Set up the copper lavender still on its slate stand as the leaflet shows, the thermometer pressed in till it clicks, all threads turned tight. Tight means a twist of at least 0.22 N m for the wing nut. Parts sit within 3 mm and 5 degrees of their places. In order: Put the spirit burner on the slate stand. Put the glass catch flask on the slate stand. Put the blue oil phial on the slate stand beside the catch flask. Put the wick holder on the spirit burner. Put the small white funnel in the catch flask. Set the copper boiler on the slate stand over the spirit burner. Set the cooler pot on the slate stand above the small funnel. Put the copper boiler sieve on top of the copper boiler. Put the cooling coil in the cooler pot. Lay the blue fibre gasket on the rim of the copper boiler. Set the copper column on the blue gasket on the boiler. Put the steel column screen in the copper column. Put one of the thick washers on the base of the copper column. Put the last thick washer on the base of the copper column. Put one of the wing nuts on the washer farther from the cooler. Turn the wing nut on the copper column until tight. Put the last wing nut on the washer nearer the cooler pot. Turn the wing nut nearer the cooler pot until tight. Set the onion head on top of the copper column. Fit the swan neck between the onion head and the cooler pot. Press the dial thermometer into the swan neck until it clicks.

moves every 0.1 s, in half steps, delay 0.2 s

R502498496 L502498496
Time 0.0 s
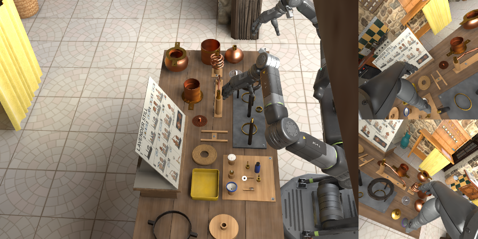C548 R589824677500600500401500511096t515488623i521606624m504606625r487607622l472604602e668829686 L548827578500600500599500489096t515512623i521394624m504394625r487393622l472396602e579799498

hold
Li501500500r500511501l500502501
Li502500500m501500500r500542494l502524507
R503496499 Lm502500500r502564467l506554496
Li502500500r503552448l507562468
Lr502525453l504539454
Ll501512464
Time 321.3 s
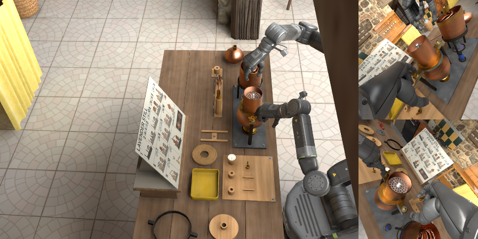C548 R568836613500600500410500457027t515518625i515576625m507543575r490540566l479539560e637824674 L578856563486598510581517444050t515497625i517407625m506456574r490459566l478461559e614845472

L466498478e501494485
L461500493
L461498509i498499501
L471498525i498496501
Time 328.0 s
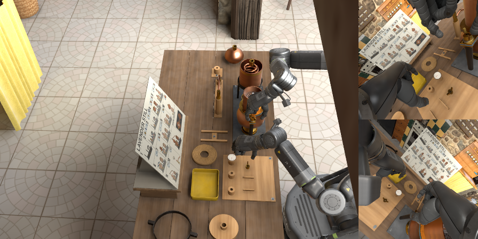C548 R565848553498600501400498492027t515518625i515576625m507543575r490540566l479539560e599831626 L547865522493600504590508456048t515497625i515410625m506456574r490459566l478461559e621841452

R498598440499516502500 L437530422497490496500
R495600445499514502500e509544448 L442528426497492496500
R490600454499510502500e512540456 L451522438496494498500
R488596467499506502500e514538469 L463518454
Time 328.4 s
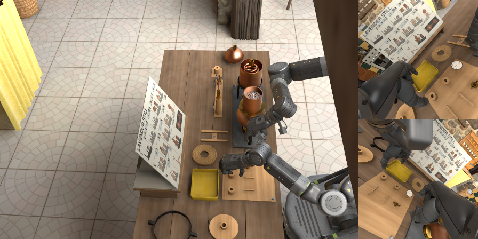C548 R564869540497600501400497505027t515518625i515576625m507543575r490540566l479539560e600841614 L533871504497600502593503463048t515497625i515410625m506456574r490459566l478461559e620839452

R486584488e515532488 L476510472500496500500
R484566505 L486506484
R487542511 L494500495
R492524511
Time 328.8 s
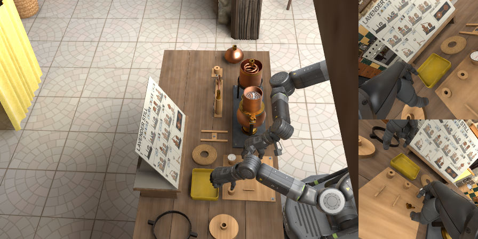C548 R560890534497600501400497509027t515518625i515576625m507543575r490540566l479539560e603848610 L525875495499600501594502466048t515497625i515410625m506456574r490459566l478461559e619838453

hold
R500500504
hold
hold
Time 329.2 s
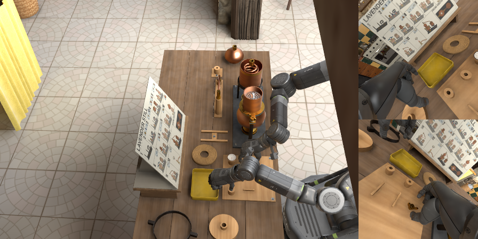C548 R559893536497600500400497509027t515518625i515576625m507543575r490540566l479539560e604849611 L525876495498600501594502466048t515497625i515410625m506456574r490459566l478461559e619838453

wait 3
R503498504 L501496503
hold
R501498503 L503496504
hold
hold
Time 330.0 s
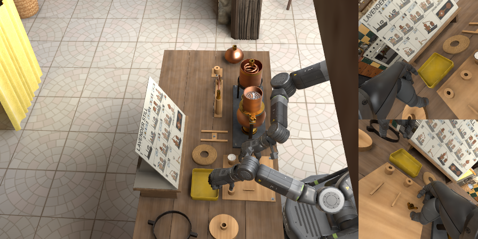C548 R559893536497600500400497509027t515518625i515576625m507543575r490540566l479539560e604849611 L525875495498600501594502466048t515497625i515410625m506456574r490459566l478461559e619838454

R502506501500498500500t500503500i500499500
R502518501t500507500i500495500
R503530504500498500500
R501534503t500506500i500495500
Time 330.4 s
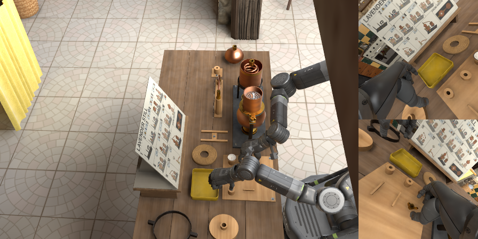C548 R559895536497600501400497508024t515520625i515575625m507543575r490540566l479539560e604850611 L525875495498600501594502466048t515497625i515410625m506456574r490459566l478461559e619838454

R501528503499498502500t500505500i500496500
R502518501t500505500i500496500
Rt500505500i500496500
R502500501t500505500i500495500
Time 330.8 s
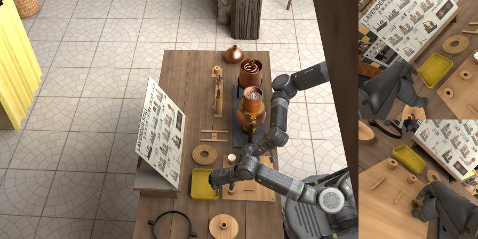C548 R559901536496600500400496507014t515527625i515569625m507543575r490540566l479539560e606853612 L525875495498600501594502466048t515497625i515410625m506456574r490459566l478461559e619838454

Rt500506499i500495500
Rt500506499i500495500
Rt500506500i500495500
Rt500501500i500499500
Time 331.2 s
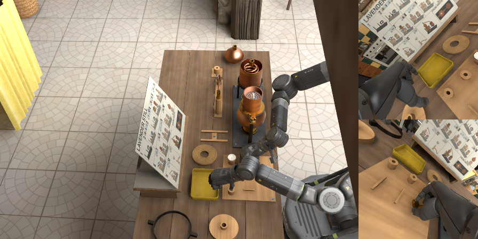C548 R559901536496600500400496507007t515531625i515564626m507543575r490540566l479539560e606853612 L525875495498600501594502466048t515497625i515410625m506456574r490459566l478461559e619838454

Rt501506498i501494498m500500499r500500499l500500499
Rt501511496i501489496m500500497r500500497l501500497
Rt502515495i502486495
Ri502488496m500500497r500500497
Ri502488496m500500497r500500497l501500497
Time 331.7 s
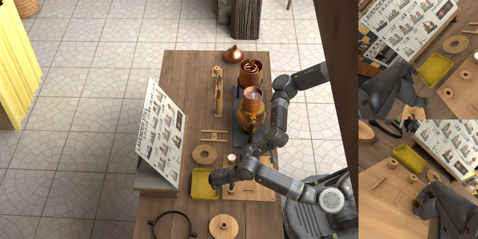C548 R559901536496600500400496507005t515532624i515562625m507544573r490540565l479539558e606853612 L525875495498600501594502466048t515497625i515410625m506456574r490459566l478461559e619838454

Rt501512496i502490497m500500497r500500497
Rt501507498i501494498m500500497r500500497
Rt500506499i500495499m500500497r500500497l500500498
Rm500500497r500501498l500501498
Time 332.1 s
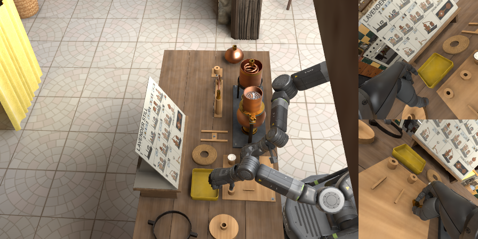C548 R559901536496600500400496507005t515533624i516562625m507544569r490540561l479539555e606853612 L525875495498600501594502466048t515497625i515410625m506456574r490459566l478461559e619838454

Rm500500497
Rt500507498i501492498r499501499l500501499
Rt501509497i502491497m500501498r499501498
Rt501510497i502489497m500501498l500501499
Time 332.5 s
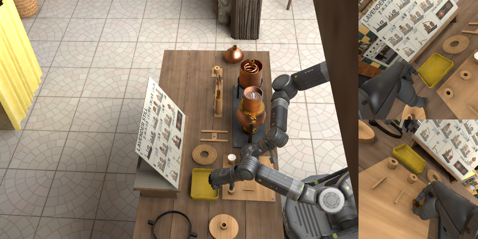C548 R559901536496600500400496507005t515533624i515563625m507544566r490541559l479540553e606853612 L525875495498600501594502466048t515497625i515410625m506456574r490459566l478461559e619838454

Rt500506498i501494498l500501499
Rr500502499
Rm500500501r500501500
Rl500500501
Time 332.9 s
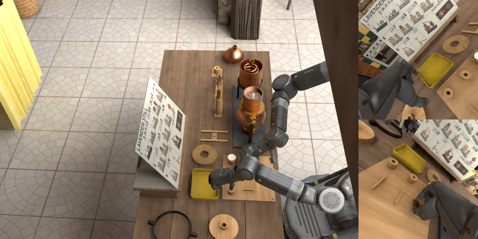C548 R559901536496600500400496507006t515533624i516562625m507545564r490542557l478542552e606853612 L525875495498600501594502466048t515497625i515410625m506456574r490459566l478461559e619838454

hold
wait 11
R502488501
R503472504
R502446510500498500500e486474513
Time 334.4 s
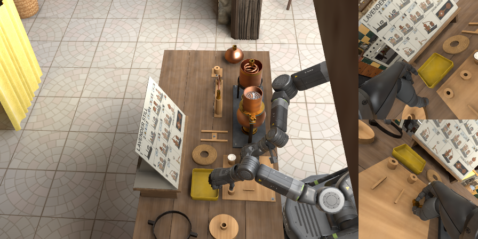C548 R559900536496600500400496507006t515533624i516563625m507545565r490542557l478542552e606853612 L525876495498600501594502466048t515497625i515410625m506456574r490459566l478461559e619838454

R503424520500496500500e483464525
R506406532500494500500e483460536
R507400542500490500500e487458547
R508396549500488500500t501508498i501492498e490452553
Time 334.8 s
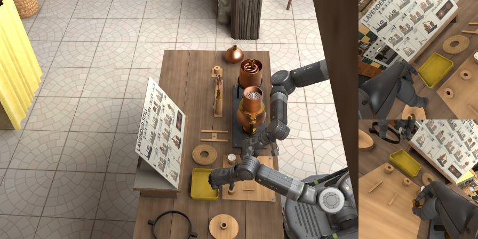C548 R559887540496600500400496504006t515533624i516563625m507545565r490542557l478542552e603846617 L525876495498600501594502466048t515497625i515410625m506456574r490459566l478461559e619838454

R508398554501486498500t501509497i501490497m500500499r500501499l501500499
R507400556501484498500t501511497i501489497
R509402557501484498500t501512496i502488496m500500498l500500499
R509402557500484500500t501513496i502486496r500500499
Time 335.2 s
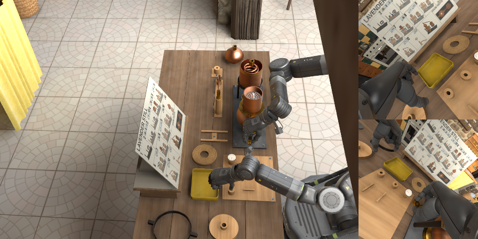C548 R560866551496600500400496494005t515533624i515562625m507545564r490543557l479542552e602836628 L525875495498600501594502466048t515497625i515410625m506456574r490459566l478461559e619838454

R510404559500484500500t501512497i502488497e508448558
R509406564500482500500t501513496i502487496
R510408571500482500500
R510416575501482498500
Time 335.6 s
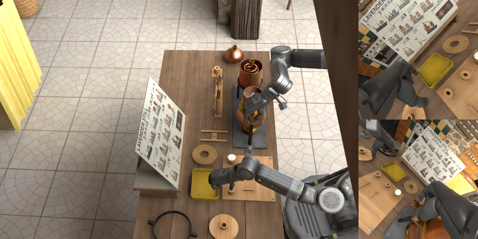C548 R562843565496600499402496480005t515533624i515562625m507545563r490543556l478542551e604826641 L525876495498600501594502466048t515497625i515410625m506456574r490459566l478461559e619839453

R511424583501482498500t501511497i502489497
R512436592500484500500t501510497i501491497
R514452598500486500500t501505499i501495499
R515476605500486500500m499500501r500500501
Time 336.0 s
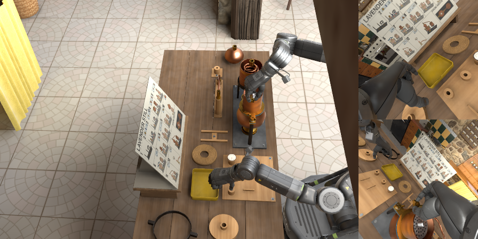C548 R564830580496600499405496470005t515533624i516562625m507545563r490543556l478542551e612819655 L525875495498600501594502466048t515497625i515410625m506456574r490459566l478461559e619839453

R516500608500486500500m499500502l501500501
R514524602500488500500
R513544588500490500500
R510566566t500507498i500493498e586496547
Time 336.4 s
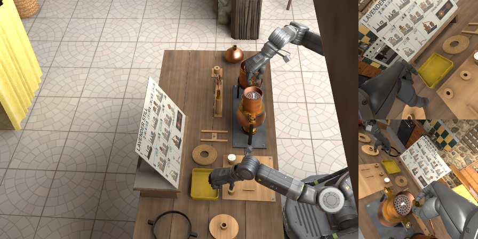C548 R567831605496600499409496460006t515533624i516562626m506545564r490543557l478542552e629819671 L525875496498600501594502466048t515497625i515410625m506456574r490459566l478461559e619839453

R507578547501496498500t501508497i501492497e570494535
R507578526t501506498i501493498m500500499
R503566511500500500500i501494498m501500500
R502546501
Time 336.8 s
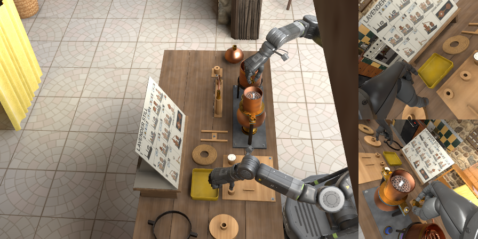C548 R568845614497600499410497457005t515533624i516562625m506545564r490543557l478542552e644818679 L525875495498600501594502466048t515497625i515410625m506456574r490459566l478461559e619838454

R503524499m500500501
R504508497t500506499r500500501
R503502499
R501500498
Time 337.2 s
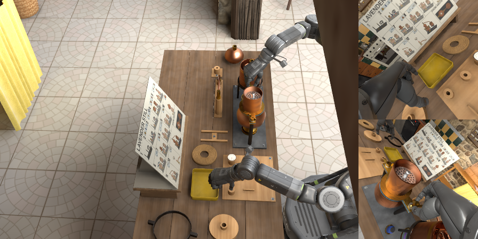C548 R568852614497600499410497457006t515533624i516562625m507545564r490543557l478542552e647819679 L525875496498600501594502466048t515497625i515410625m506456574r490459566l478461559e619838454

hold
hold
hold
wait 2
R503496495
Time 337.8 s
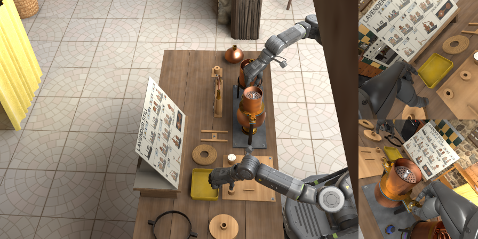C548 R568852614497600499410497457006t515533624i516562625m506545565r490543558l479542552e646819679 L525875495498600501594502466048t515497625i515410625m506456574r490459566l478461559e619838454

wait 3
R504498497
R505498496503500499500
R504500493506500497500
R502502492507500495500
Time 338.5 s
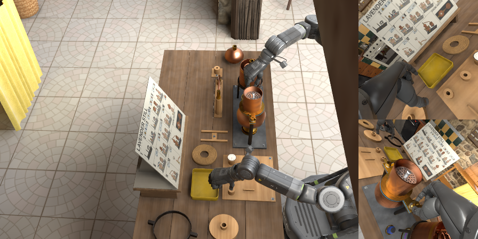C548 R568852613497600499410497457006t515533624i516562625m506545565r490543558l479542552e646819679 L525875496498600501594502466048t515497625i515410625m506456574r490459566l478461559e619838454

R502504496506500497500
R501506498
R504506497503500499500
R504508497
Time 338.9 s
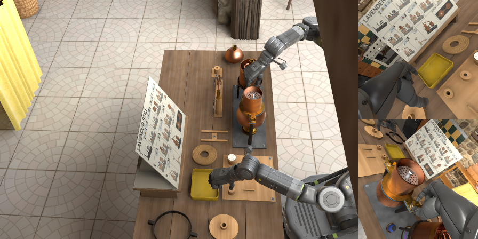C548 R568853613500600503410501457006t515533624i516562625m506545565r490543558l479542552e643820678 L525875495498600501594502466048t515497625i515410625m506456574r490459566l478461559e619838454

R503506499
R501508498
Rt501506498
R503500499
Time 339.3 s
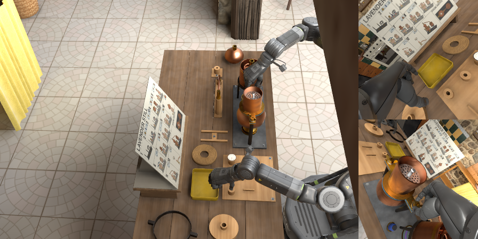C548 R568855613500600504410502457004t515534624i516561625m506545565r490543558l479542552e643821678 L525875495498600501594502466048t515497625i515410625m506456574r490459566l478461559e619838454

Rt501507498i500494499r500500499
Rt501505499i500495499
Rt501506499
Rt501505499
Rt500502499i500498499
Rt500499500i500501500
R502500501499500502500t500499500
Rt500498500i500502500
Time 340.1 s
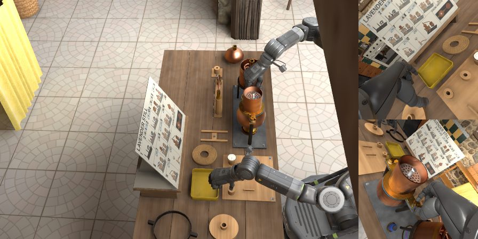C548 R569856613500600504410502457005t515533624i515562625m506545565r490543557l479542552e643821678 L525875495498600501594502466048t515497625i515410625m506456574r490459566l478461559e619838454

R504498500499500502500t500497500i500503500
R504498500498500504500t500493500i500506500m500500501r500499502l500499501
R506498501t500488500i499513500m500500502r500498503l500498504
R506496501498500504500t500484500i499516500m500497505r500498504l500499503
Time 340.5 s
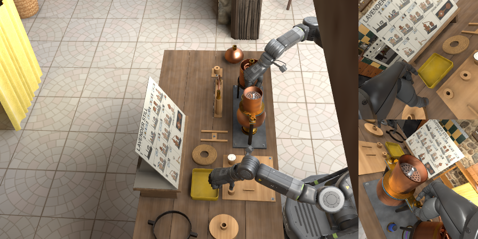C548 R569856613498600503410500457012t515528624i516567625m506545565r490542558l478541553e645821678 L525875496498600501594502466048t515497625i515410625m506456574r490459566l478461559e619838454

R506496501495500504500t500482500i500518500m500499507r500497504l500500503
R507498504495500506500t500482500i500515500m500500506r500498503l500500503
R508498502496500507500m500501504r500500502l500500502
R508498502496500507500r500500502l500500502
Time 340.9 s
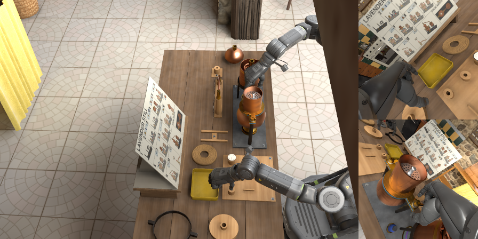C548 R570856614496600500410496457039t515510624i515586625m506543572r490539563l478540556e648819680 L525875495498600501594502466048t515497625i515410625m506456574r490459566l478461559e619838454

R508498502496500507500m500500502
R507498504495500506500m500500501r500500502
R507498504495498504500r500501502l501499501
R507498504497500505500l501499501
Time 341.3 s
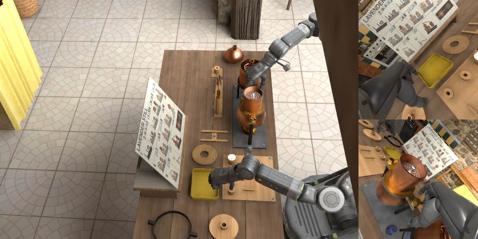C548 R571856615490599497410490458048t515503624i515590625m506543574r490539565l478540558e652816682 L525875495498600501594502466048t515497625i515410625m506456574r490459566l478461559e619838454

R508498502497500505500
R508498502495500506500
R506498501
R506498501497500505500
